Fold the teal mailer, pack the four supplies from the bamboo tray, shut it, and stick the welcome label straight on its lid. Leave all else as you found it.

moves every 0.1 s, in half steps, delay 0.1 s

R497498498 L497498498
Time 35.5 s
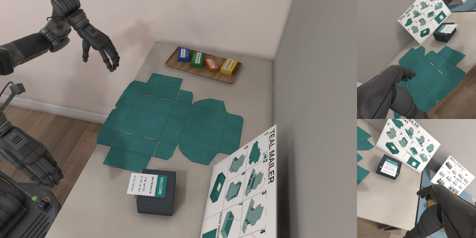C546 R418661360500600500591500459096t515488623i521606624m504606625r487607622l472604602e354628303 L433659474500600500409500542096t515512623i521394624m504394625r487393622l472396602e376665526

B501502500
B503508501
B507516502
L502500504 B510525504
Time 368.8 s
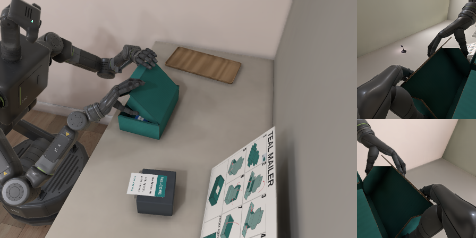C546 R470681453596525514515415550096t516490623i521604624m504606625r487607622l472603603e374728384 L482680492572524435517585550096t515510622i521394624m504394626r487393621l472396602e412740577

Ri501494502
Ri501493502
Rt501502500i500492502 Lt503498501
Ri500492502
Li500505501
Ri500493502 Lt502498500i500504501
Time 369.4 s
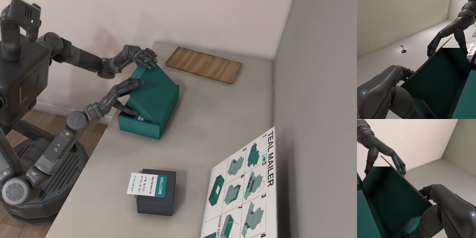C546 R470680453596525514515415550096t516490623i521601625m504606625r487607622l472603603e374728384 L482680492572524435517585550096t516511623i521395625m504394626r487393621l472396602e412740577

Rt500502501i500493502
Ri500493502 Lt501496501
hold
Ri500493501 Li501501500
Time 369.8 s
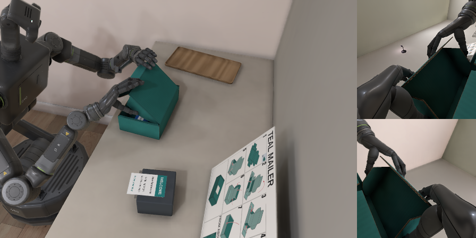C546 R469680453596525514514415550096t516489623i521600626m504606625r487607622l472603603e374728384 L481680492572524435517585550096t516511622i521397625m504394626r487393621l472396602e412740577

R502502497i500494501
Li501500500
Lt500497501i500499500
hold
Li500499500
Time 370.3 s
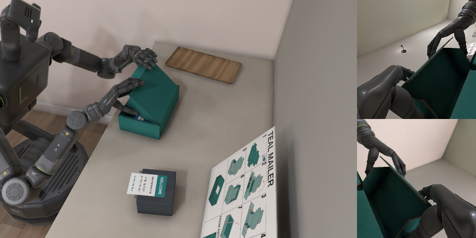C546 R470681453596525514515415550096t515489623i521598626m504606625r487607622l472603603e374728384 L482680493572524435517585550096t516510623i521396625m504394626r487393621l472396602e412740577

L501500498t500498500
Ri499495501
hold
hold
Ri500494501
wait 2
Li499500500
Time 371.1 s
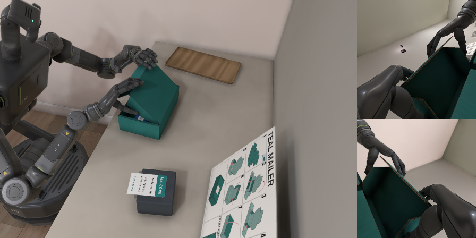C546 R470680453596525514515415550096t516490623i521597626m504606625r487607622l472603603e374728384 L482681493572525435516585550096t515509623i520393624m504394626r487393621l472396602e412740577

hold
Ri500494501
Rt500502500
hold
Li501502501
hold
hold
Rt500502501
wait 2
Li500502501
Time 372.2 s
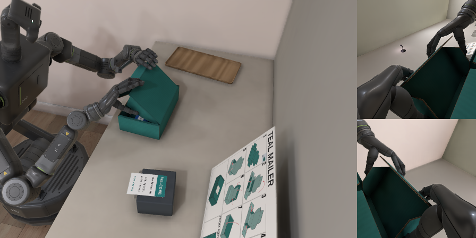C546 R470680453596525514515415550096t515490623i521596626m504606625r487607622l472603603e374728384 L482681493572525435516585550096t516509623i521394624m504394626r487393621l472396602e412739578

Rt501503500
hold
Li500502501
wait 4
Lt501499500
hold
hold
R499500497498500503500 L501496503
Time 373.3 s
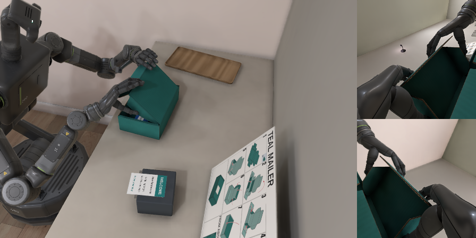C546 R470680453596525514515415550096t515491623i521596626m504606625r487607622l472603603e374728384 L482681493572525435516585550096t516509622i521394624m504394626r487393621l472396602e412739578

R498502496498498508500 L505494508501500503500
R492502498497492517500e498446461 L508492519501500505500
R486502496496488526500 L509490528502500508500i500501500
R481502496497486533500 L505490538501500510500i500499500
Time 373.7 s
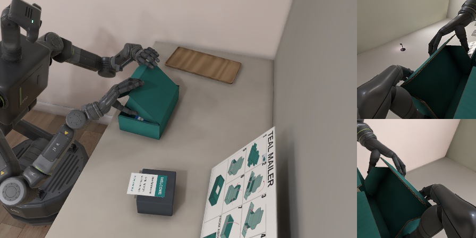C546 R468681453592534518520417552095t515491623i521596626m504606625r487607622l472603603e374719378 L484680496571528435513585551096t516509622i521396625m504394626r487393621l472396602e413738580

R480504495495486536500 L500490542502500515500t500500501
R480504498496486535500i501496501 L489488545503500523500t499503501
R480502498495488532500t502501500 L478482548502498532500i500499500
R479502499496488530500 L471480548502498536500t499502500
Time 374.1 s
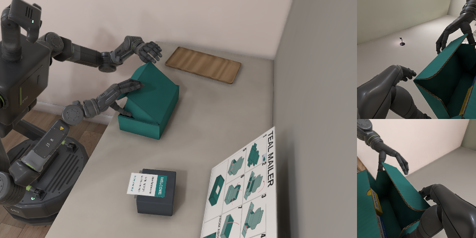C546 R465683453580555524534425557094t515492623i521594627m504606625r487607622l472603603e372701369 L482678504566539436501585552096t516511623i521394624m504394626r487393621l472396602e411733587

R480502498494488529500 L470480547501500538500
R482504499496486530500 L473482537502500532500
R482508499495486532500t500498501i500497501 L478484529502500524500
R482510499496484535500t499496501i500497501 L487492513501500514500
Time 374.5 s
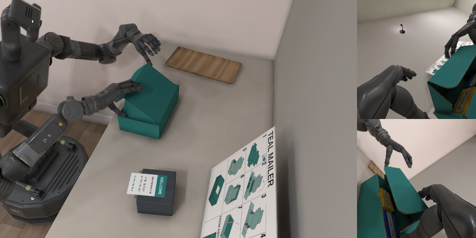C546 R461685453565570528543435563095t517492623i521596627m504606625r487607622l472603603e371688367 L477676512557553437483583553096t515512623i521395624m504394626r487393621l472396602e410726595

R480512498495484536500i500496501 L494494506
R482514499495484539500i501496501e513470510
R484516500494484538500i501496501e520480514
R486514501494484538500i501496501
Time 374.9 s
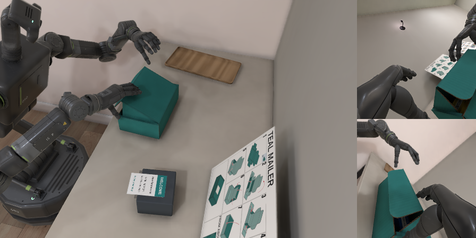C546 R458688453543585531551449569096t516488623i520598626m504606625r487607622l472603603e372681368 L477676513555554437480582553096t515512623i521395624m504394626r487393621l472396602e410725596

R486516501495484536500i501496501
R488512500497486528500i501497500
R491508499496490519500
Ri502498500
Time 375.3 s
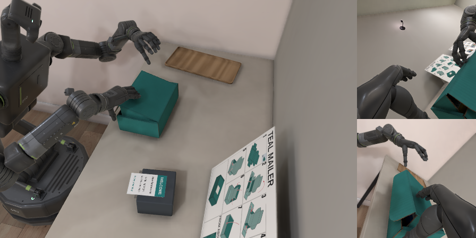C546 R455691453523592532553461575096t516488623i520599626m504606625r487607622l472603603e376681371 L477676513555554437480582553096t515512623i521395624m504394626r487393621l472396602e410725596

Ri502497501
R497500501500500500500i502495502
hold
R497502501i501496501
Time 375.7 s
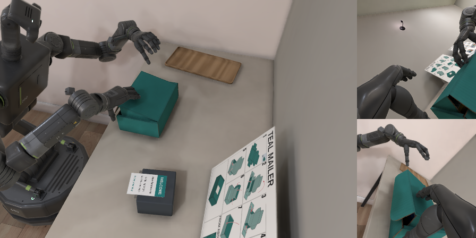C546 R455691453522592531553462576096t516488623i521598626m504606625r487607622l472603603e377681371 L477676513555554437480582553096t515512623i521395624m504394626r487393621l472396602e410725596

hold
Ri501498500
Ri501499500
hold
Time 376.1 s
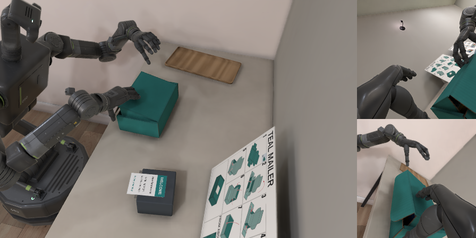C546 R455691453522592531553462576096t516488623i521599626m504606625r487607622l472603603e377681371 L477676513555554437480582553096t515512623i521395624m504394626r487393621l472396602e410725596

hold
hold
hold
hold
hold
Ri501497501
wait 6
Ri501498500
hold
hold
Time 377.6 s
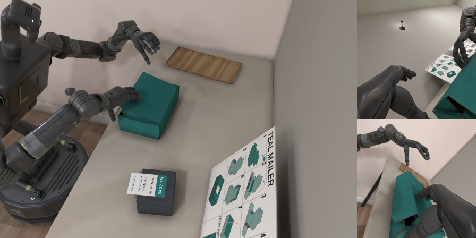C546 R455691453522592531553462576096t516488623i521599626m504606625r487607622l472603603e377681371 L477676513555554437480582553096t515512623i521395624m504394626r487393621l472396602e410725596

hold
Ri501496501
Ri501497501
Ri501496501
Ri501495501
hold
Ri501495501
R498498499i501494502 Lt500498501i500502501m500502500r500503500l500501501
R501490498i501495501 L494494499500500504500t500493501i500508501m500508500r500508500l501505503
R505482496i501495501 L492492498501500510500t500488501i500512501m500512500r500513500l501509505
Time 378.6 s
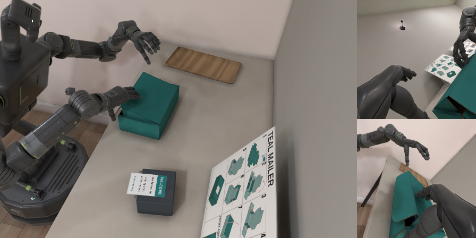C546 R455691453522592531553462576096t515488623i521597627m504606625r487607622l472603603e377681371 L477676513555555437480582553096t515510624i521398625m504396626r487396621l472397603e410725596

R513466494500500500500 L486484496502500520500t500486501i500512500m500511500r500512500
R523450493i500506499 L480480495504500528500i500510500m500511500r500512500l500509504
R533438492500502500500i499511498 L473474495504500535500i500509500m500511500r500505500l500510503
R539436489i499511498e529464529 L473474495504500540500i500504500m500505500r500505500l500505502
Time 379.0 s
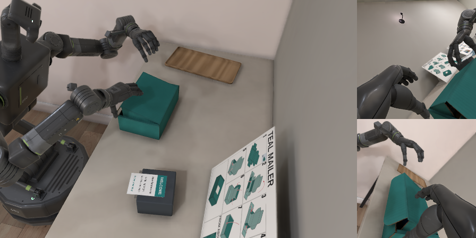C546 R460683452522593531554462576096t515488623i522599626m504606625r487607622l472603603e380677374 L473673512545564438466576555068t515495627i521413626m504411626r487411621l472409608e413718598

R549440480499504502500 L473472495503498542500t500500498i500503500m500504500r500504500l500504501
R558446469496506502500 L474474493505498543500t500501500i500500499m500501500
R563460456492510505500 L474472493504498540500t500498500i500503500m500503500l500502500
R563478445488514509500 L474474489504500540500t499500500i500501500m500501500
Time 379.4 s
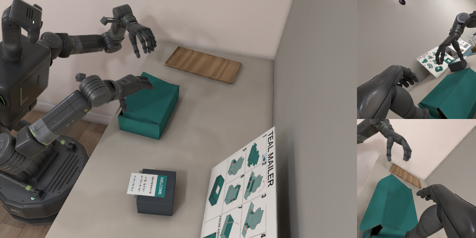C546 R471673446520594528557465574096t516488623i521604625m504606625r487607622l472603603e387670381 L468669512525576440446562556066t515496625i521415625m504415626r487415621l472413609e419708597

R564508443487518511500i500502499 L477476472504500540500t500498499
R565536453488520509500e530488539 L481478454504500540500t500498500
R562566470490518505500e525508532 L483482431504500540500t500497500
R557586483492514505500e527524528 L486484419504500540500i500501500m500501500
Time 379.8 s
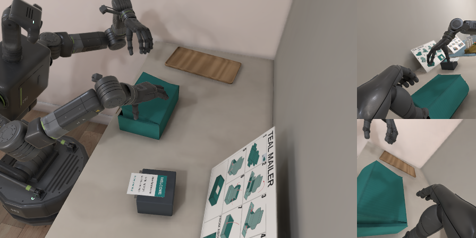C546 R483679437517597518568475569096t515488623i521602625m504606625r487607622l472603603e392668389 L463665504504582442431544558062t515493625i521416625m504415626r487415621l472413609e427700589

R546600493495510504500 L487484408504498540500t500494500i500503500m500502500
R534606497496508502500 L491488406504498540500t500501500i500499500m500500499
R519590500 L498496403502498532500t500499500m500499500
R504574500498502499500 L505508403501500522500i500498500m500499500
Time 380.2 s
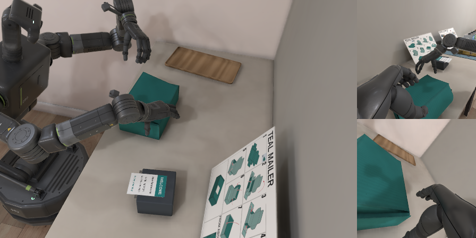C546 R491698436515598515572479566096t515488623i521602625m504606625r487607622l472603603e396676391 L461664487483582445422523558060t515491625i521416626m504416625r487415621l472413609e436693573

R498546499 L513524405500500512500
R497524501 L519532409
R497506501 L517530429
L513520452
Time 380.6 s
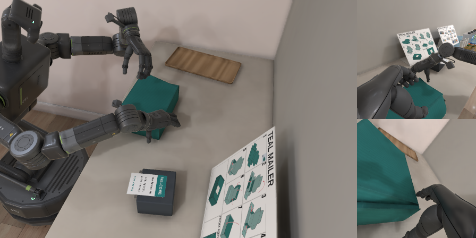C546 R491705436515598515572479566096t515488623i521602625m504606625r487607622l472603603e395680390 L464669469478581445421518558060t515491625i521416625m504416625r487415621l472413609e440694561

L507510476
hold
L498498499
hold
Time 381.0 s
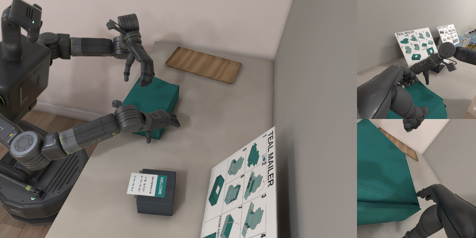C546 R491705436515598515572479566096t515488623i521602625m504606625r487607622l472603603e395680390 L465671466479581445421519558060t515491625i521416625m504416625r487415621l472413609e440694559

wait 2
L497498501
L496498502
R496498502
hold
R497498501
hold
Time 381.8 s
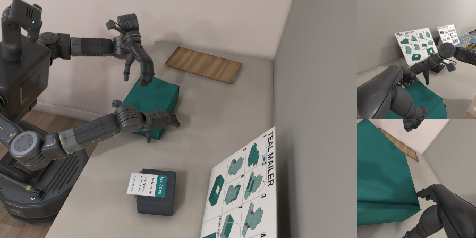C546 R491705436516598514572479566096t515488623i521602625m504606625r487607622l472603603e395680390 L465671466479581445421519558060t515491625i521416625m504416625r487415621l472413609e440694559

hold
L493498503499500495500t500506500i500494500m500494500r500495500l501498500
L486500503497500486500t500511500i500489500m500489500r500489500l500493498
L477502507493498477500t500516500i500484500m500484500r500487500l500489496
L471504510491498469500t500517498i500487500m500483500r500483500l500488495
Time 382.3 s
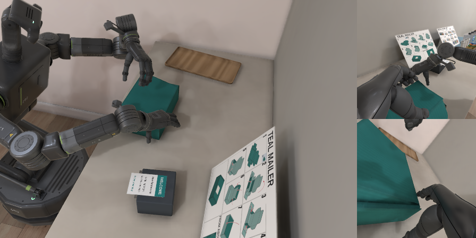C546 R491705436515598515572479566096t515488623i521602625m504606625r487607622l472603603e395680390 L464671467485581443422527557081t515501625i521405626m504405626r487405622l473407608e439696561

L466506514489498463500l499489495
L462506512489500461500i500495498r500493500
L462506512489500461500r500498500
L465508512489500461500l500499499
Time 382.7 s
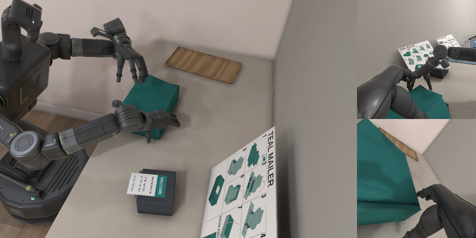C546 R491705436515598515572479566096t515488623i521602625m504606625r487607622l472603603e395680390 L458672469506577437432550554096t515512623i521398625m504394626r487393622l472396602e436703569

L467516513489500461500
L468524511489500461500
L472536511489500461500l500500501
L477544512489500461500l501501501
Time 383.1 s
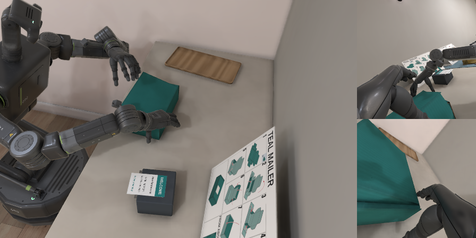C546 R491705436515598515572479566096t515488623i521602625m504606625r487607622l472603603e395680390 L453676471526568431448570549096t515512623i521398626m504394626r487393622l472396602e430713576

L478552513489502461500l501500500
L479554511488502462500
L485556510488500465500l499499499
L496556507491500469500
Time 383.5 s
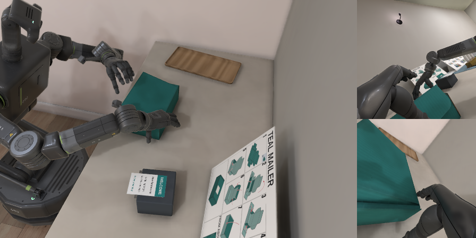C546 R491705436515598515572479566096t515488623i521602625m504606625r487607622l472603603e395680390 L450686474541553426468585543096t515512623i521398626m504394626r487393622l473397603e419728583

L511552502493500477500l499498499
L524544496495500485500
L528526491498500492500
L528504491
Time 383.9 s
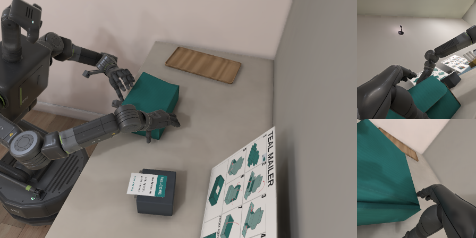C546 R491705436515598514572479566096t515488623i521602625m504606625r487607622l472603603e395680390 L454695473547545424478589539096t515512623i521398626m504394626r487393622l472396602e411735585

L520484493501500503500
L513472494502500508500
L507462497503500511500
L505458499504500512500e536454498
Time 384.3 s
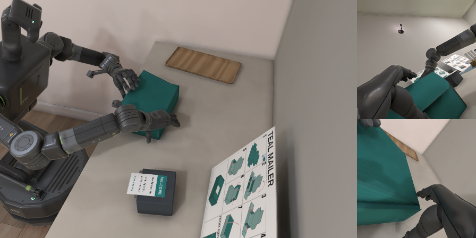C546 R491705436515598514572479566096t515488623i521602625m504606625r487607622l472603603e395680390 L457691472545547424475588540096t515512623i521398626m504394626r487393622l472396602e416731583

L505458499505500515500
L505458499505500515500
L505458496503500514500
L507460497503500511500
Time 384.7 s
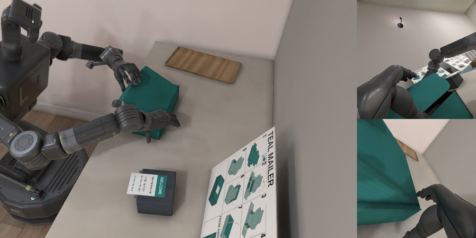C546 R491705436515598514572479566096t515488623i521602625m504606625r487607622l472603603e395680390 L459684472540554426467584543096t515512623i521398626m504394626r487393622l472396602e422722583

L504466498502500508500
L501476498501500505500
L498486499
hold
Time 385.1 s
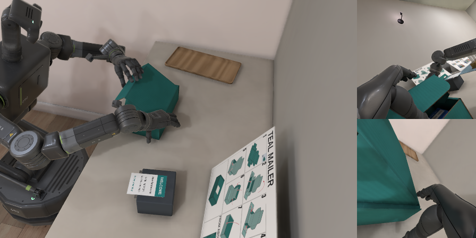C546 R491705436515598514572479566096t515488623i521602625m504606625r487607622l472603603e395680390 L459679471538556427463582544096t515513623i521398626m504394626r487393622l472396602e426718581

hold
hold
L490496501501500503500t500495502i500503500m500506500r500506500l500504502
L483496501503498507500i500508500m500511500r500511500l501508504
L473490502504498512500i500508500m500511500r500511500l500508504
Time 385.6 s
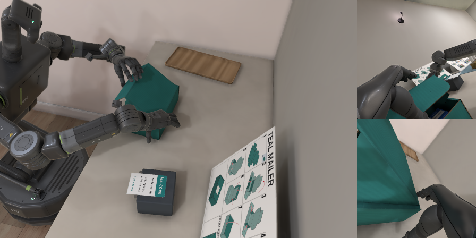C546 R491705436515598514572479566096t515488623i521602625m504606625r487607622l472603603e395680390 L458679472537558427461581544094t515510624i521403627m504399626r487399622l472399604e426718581

L468484502506498517500t500502500m500511500r500511500
L474476501508500526500i500507499m500512500r500511500l500506503
L483472497509500531500t500498501i500497500m500499500r500505500
L494470494508500533500t500491502i500499500m500497500
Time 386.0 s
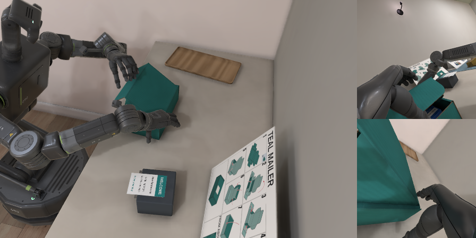C546 R491705436516598514572479566096t515488623i521602625m504606625r487607622l472603603e395680390 L453676472528566430449572548084t515510624i521410626m504412626r487412622l472407608e430712578

L499472495510500534500t500499500i500500499m500503499r500502500l500505501
L506476494510500534500t500497500i500508500m500505500r500504500l500505501
L511482493511500532500t500494500i500503500m500505500
L518492490509500531500t500488500i500505500m500504500
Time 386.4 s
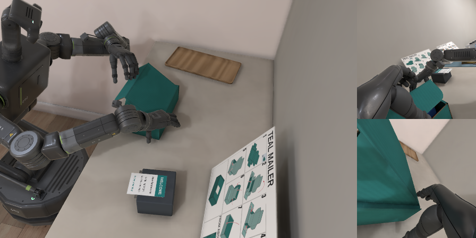C546 R491705436515598514572479566096t515488623i521602625m504606625r487607622l472603603e395680390 L454672471512575435435555552076t516504625i521413626m504413625r487414622l472413609e435703573

L523498488510500534500t499489500m500503500
L527504486510500534500t499491500
L527504486510500534500t500498500i500502500m500502500
L526504488509500531500i501500500m499500500
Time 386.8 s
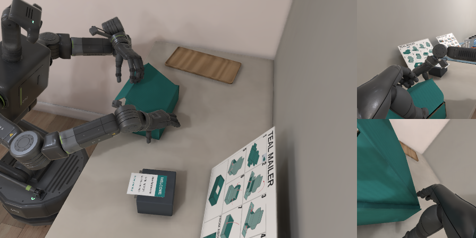C546 R491706436515598514572479566096t515488623i521602625m504606625r487607622l472603603e395680390 L459673469494580440424535555062t515492625i521416625m504416625r487415622l472413609e437699567

L523502488509500528500t500501500i500501500
L520502491507500523500t500495500i500503500m500501500
L513502494505500515500t500498500i500499500m501500500
L505500499502498508500t500497500i500501500m501501500
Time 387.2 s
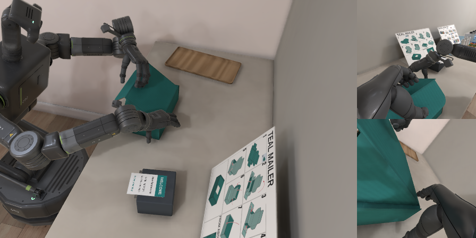C546 R491705436515598515572479566096t515488623i521602625m504606625r487607622l472603603e395680390 L462674467481581444420520557058t515490625i521418626m504416625r487415622l472413609e439696562

Lt500500499i500498500m500499500
hold
Lt500501500
hold
R495498501 L498502499
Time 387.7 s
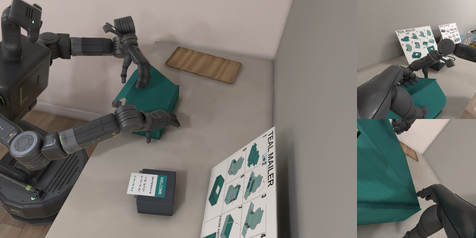C546 R491705436516598515572479566096t515488623i521602625m504606625r487607622l472603603e395680390 L463674467480581444419518556060t515491624i521416626m504416625r487415622l472413609e439695562

R490498505500498500500 L500508500499500497500
R484498507 L503518499
R480498507500496500500e493496491 L508524498
R480498507 L512528496
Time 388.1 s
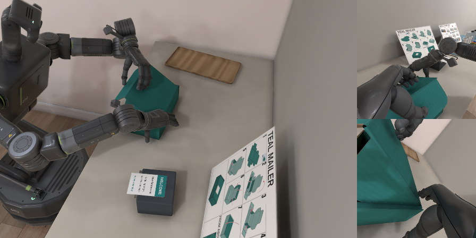C546 R489706437515598515571479567096t515488623i521602625m504606625r487607622l472603603e394680388 L464677467481581444419519556060t515491625i521416626m504416625r487415622l472413609e439698563

R485496505 L516528496499500497500
L516526496
Ri502505499 L519524495499500497500
Ri502505498 L516522496499500495500
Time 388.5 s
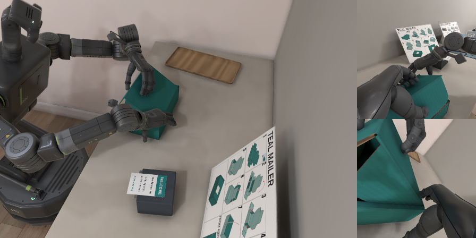C546 R488705437515598515571479567096t515488623i520603625m504606625r487607622l472603603e393679387 L467682466482581444420521556061t517492625i521416626m504416625r488415622l472413609e438701563

Ri502505498 L512524496497500489500t498498500
L503524499496500484500t498496500i500501500m500501500l500505500
Ri501500500 L495528501494500478500t498492500i500504500m500502500r500501500l500506500
Ri500499501 L486526503494500475500t498487499i500506499m500503499e483532529
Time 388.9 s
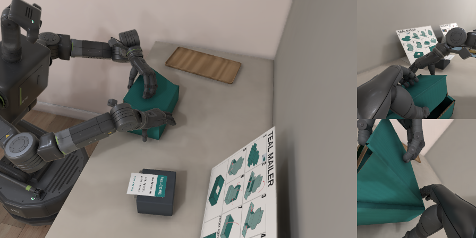C546 R487705438515598515571479568096t515488623i522608623m504606625r487607622l472603603e393679387 L469686465489581442422530555060t517492625i521417626m504416625r488415622l472417609e436706565

L484526504493500477500t498489499e481530531
Ri499498501 L484522504494500483500t499492500i500503500m500505500l500503500
L486516503496500488500t499496500r500501500
Ri500497501 L490510501500500493500t499498500i500499501r500501500
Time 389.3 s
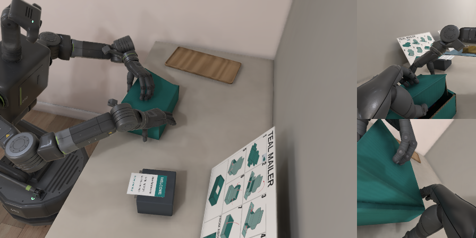C546 R488705438515598515571479568096t515488623i521607624m504606625r487607622l472603603e393679387 L467690466500579438427542554053t516486625i521421625m504414626r488414622l472420609e433710570

Lt499500500i500499500m500506500l500499500
L494502499r500501500
Lt499500500m500505500r499500500
Lr500500499
